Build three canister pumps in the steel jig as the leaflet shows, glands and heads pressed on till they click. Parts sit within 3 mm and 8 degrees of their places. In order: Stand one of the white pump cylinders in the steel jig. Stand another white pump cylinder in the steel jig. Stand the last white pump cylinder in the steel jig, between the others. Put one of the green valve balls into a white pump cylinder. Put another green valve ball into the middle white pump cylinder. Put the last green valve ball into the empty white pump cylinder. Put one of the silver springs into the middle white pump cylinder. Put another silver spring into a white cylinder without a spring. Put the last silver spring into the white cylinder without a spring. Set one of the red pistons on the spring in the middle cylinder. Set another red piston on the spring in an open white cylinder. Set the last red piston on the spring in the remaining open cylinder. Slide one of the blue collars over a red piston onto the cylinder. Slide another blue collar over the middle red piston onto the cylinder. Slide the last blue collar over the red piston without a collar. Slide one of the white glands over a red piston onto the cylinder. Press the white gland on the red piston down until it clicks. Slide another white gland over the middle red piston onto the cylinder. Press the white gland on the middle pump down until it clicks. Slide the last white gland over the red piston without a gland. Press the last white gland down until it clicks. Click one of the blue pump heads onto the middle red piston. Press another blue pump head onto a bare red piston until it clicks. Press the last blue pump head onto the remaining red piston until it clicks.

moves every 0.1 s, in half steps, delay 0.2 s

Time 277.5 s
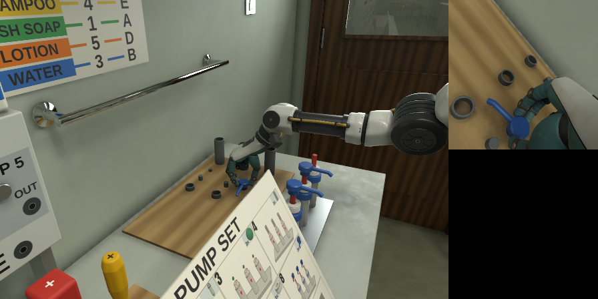C525 R512620448500600500401500514024t515526624i524565625m507566625r491540558l479541553e596557397

R505456494500466500500
R509440491500462500500
R516432488500462500500t503522493r500501499
R525430484500460500500
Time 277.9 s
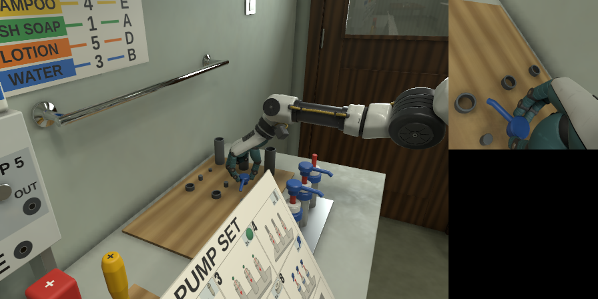C525 R512614448500600501400500496024t515526624i524565625m507566625r490541557l478542551e597555399

R533432481499460498500
R538436477499460498500
R541438475497460500500
R546442474497460500500
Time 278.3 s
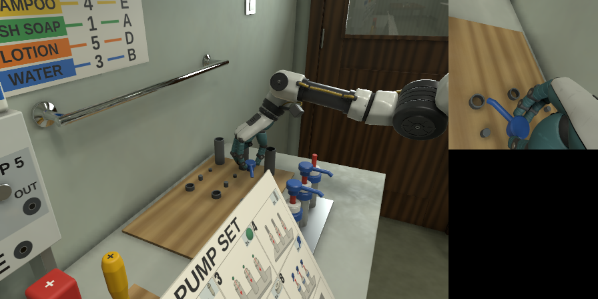C525 R517601445500600501405500470024t516526624i524565625m507566625r490542556l478542551e601553405

R551446471499460498500
R552452470499462498500
R555454467499460498500
R557458469497462500500
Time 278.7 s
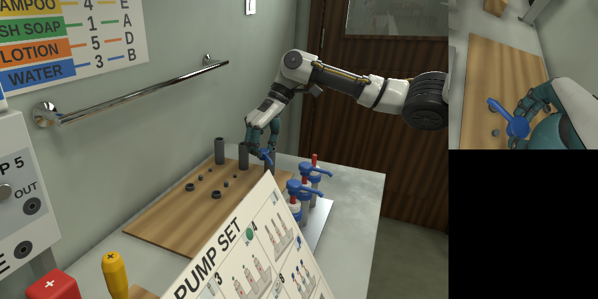C525 R525591441500600501416501445024t516526624i525565625m507566625r490542556l478542551e608550411

R557460466497460500500
R560466467499460498500
R561468465499460498500
R563472464499462498500
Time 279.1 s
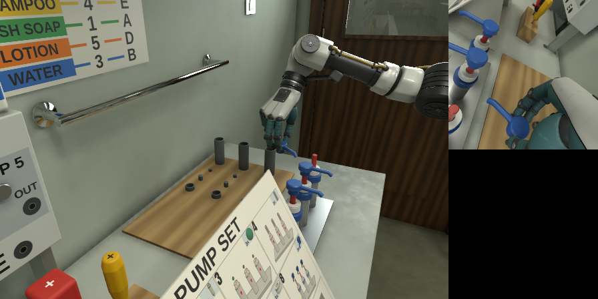C525 R536583435500600501434500425024t516526624i525565625m507566625r490542556l478542551e618547416

R565476463499462498500
R560484464499462498500i497488496r500501499
R551492471497466500500
R536500479497474500500
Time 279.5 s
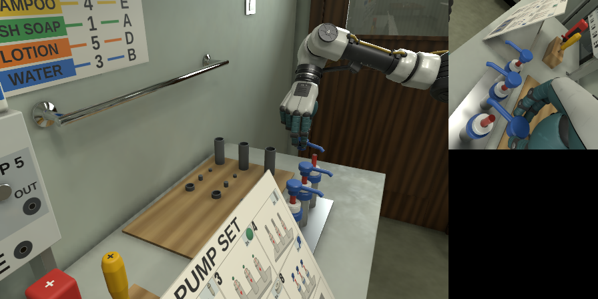C525 R548578428500600501456501410024t516526624i524565625m507566625r490542556l478542551e628541422

R522504486500482500500
R509504491500490500500
hold
R500500497499498498500
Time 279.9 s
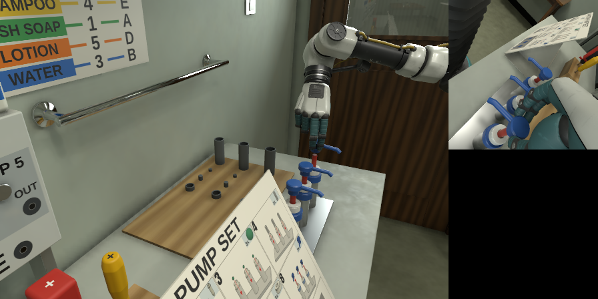C525 R555579425499600501472501404024t516526624i523565625m506565625r490543556l478542551e633537424

hold
hold
R499496498500496500500
R498498497500494500500
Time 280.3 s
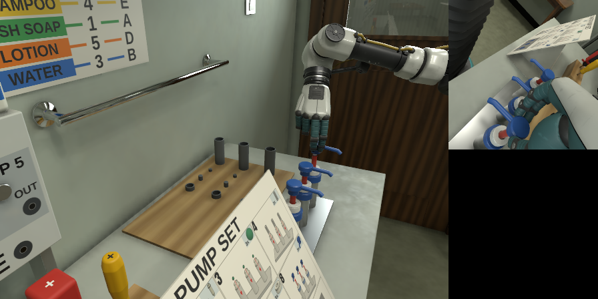C525 R555579425500600500473500404024t516526624i523565625m506565625r490543556l478542551e632538423

R498502497
R499506498
R500506500
R502506499
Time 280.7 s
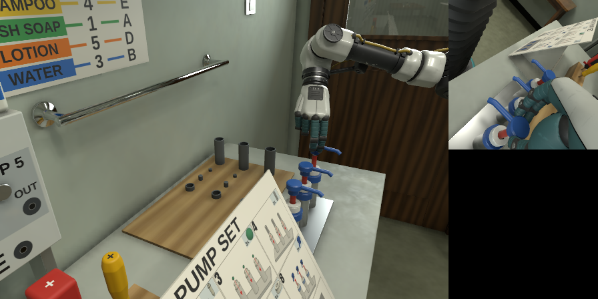C525 R554580424500600500476500403024t516526624i523565625m506565625r490543556l478542551e631539423

R500508497
R500512497
R500514497
R502516499
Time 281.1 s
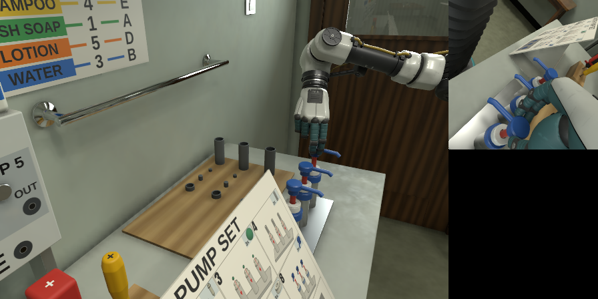C525 R554582425500600500476500403024t516526624i523565625m506565625r490543556l478542551e630541422

R502514499
R502516499
R502518499
R500520500
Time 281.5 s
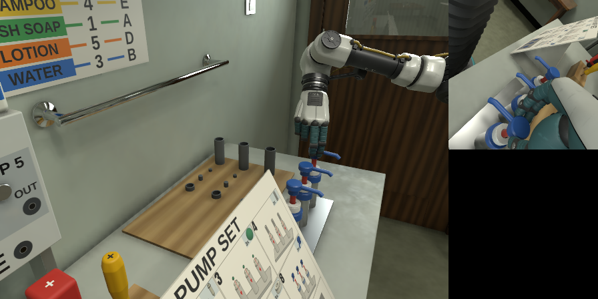C525 R554583424500600500476500403024t516526624i523565625m506565625r490543556l478542551e630542421

R500516500
R502510499t502522494m500491497
R502504499
R502496499
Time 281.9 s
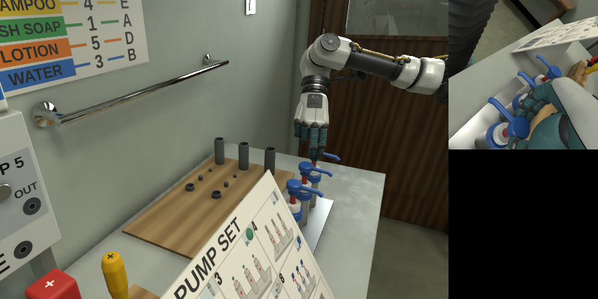C525 R554585424500600500476500403024t516526624i523565625m506565624r490543556l478542551e630543421

R500494500
hold
hold
hold
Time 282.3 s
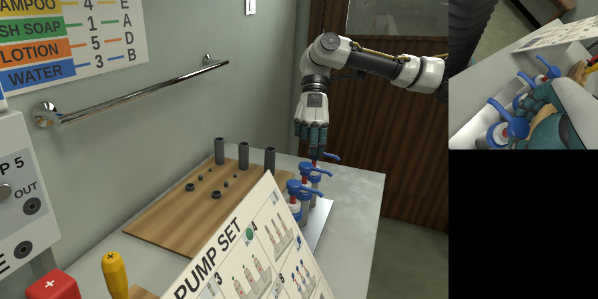C525 R554584425500600500476500403024t515526624i523565625m507565625r490543556l478542551e630542421

hold
R500496497
R499496496
hold
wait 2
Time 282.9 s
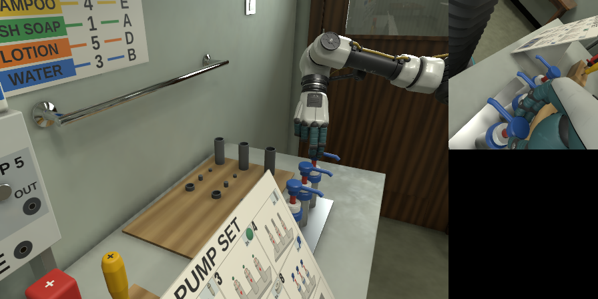C525 R554584424500600500476500403024t515526624i523565625m507565625r490543556l478542551e630542421

Rt501511498i499494499m500495499
Rt500499500i500499500m500499500
Rt500498500i500502500m500502500
Rt500496500i500504500m500504500
Rt500491500i500511500m500512500r500499502l500499501
Rt500479500i500523500m500523500r500498506l501497503
Rt500483500i500519500m500519500r500499504l500499504
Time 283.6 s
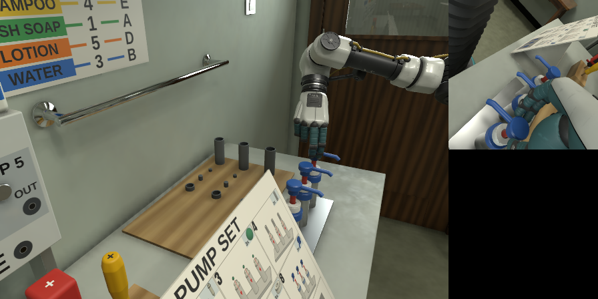C525 R554584424500600500476500403030t515523625i523567625m507567625r490543556l478542551e630542421

Rr500497504l500499503
Rr500499505l500499506
hold
R500492497
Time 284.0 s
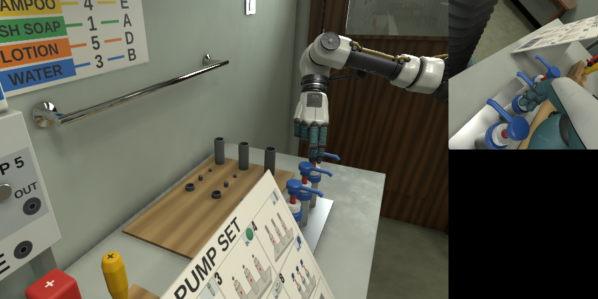C525 R554584424500600500476500403069t515505625i523588626m507588625r490541560l478540554e630542421

R500480497r500500502
R500462497
R500442497
R502424499
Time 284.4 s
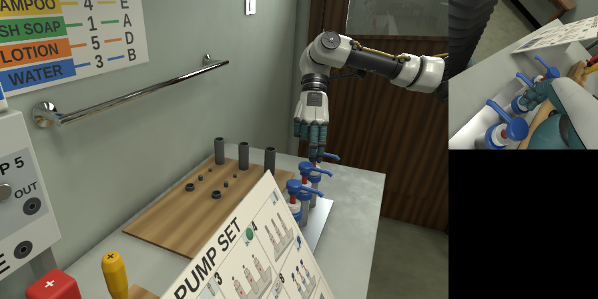C525 R554583424500600500476500403070t515504625i523589625m507589625r490540565l478539559e630541421

R502408499
R500410497
R500420497
R500442497
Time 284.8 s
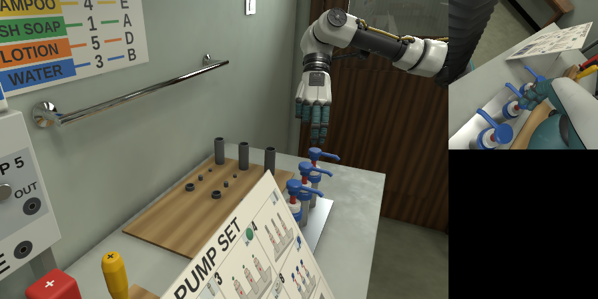C525 R554569425500600500476500403070t515504625i523589625m507589625r490540566l478539559e631533426

R500462497
R500480497
R500490497
hold
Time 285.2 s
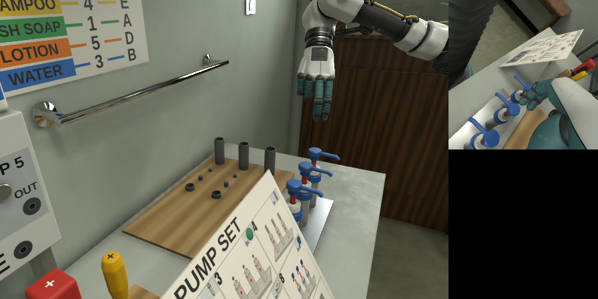C525 R554557424500600500476500403070t515504625i523589625m507589625r490540566l478539559e630528428

hold
hold
hold
hold
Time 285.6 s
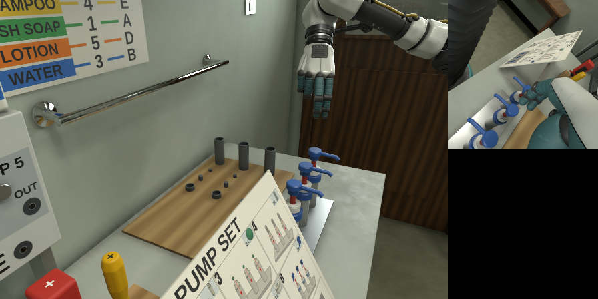C525 R554556424500600500476500403070t515504625i523589625m507589625r490540566l478539559e630527429

hold
hold
hold
hold
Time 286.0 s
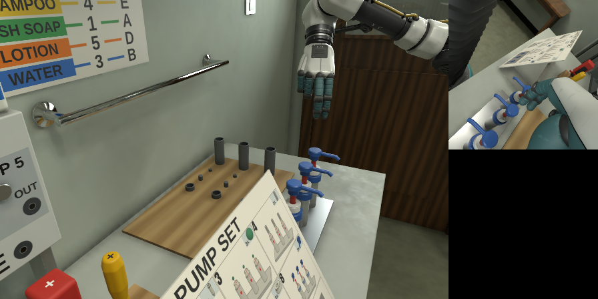C525 R554556424500600500476500403070t515504625i523589625m507589625r490540566l478539559e630527428

hold
hold
hold
hold
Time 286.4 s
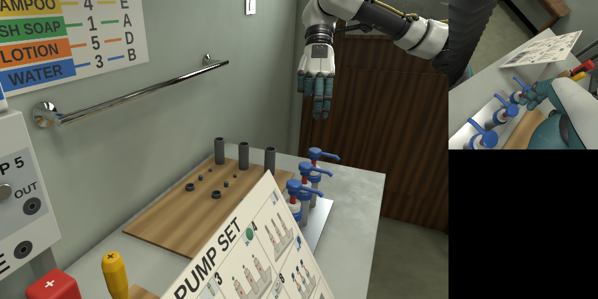C525 R554556424500600500476500403070t515504625i523589625m507589625r490540566l478539559e630527428

done
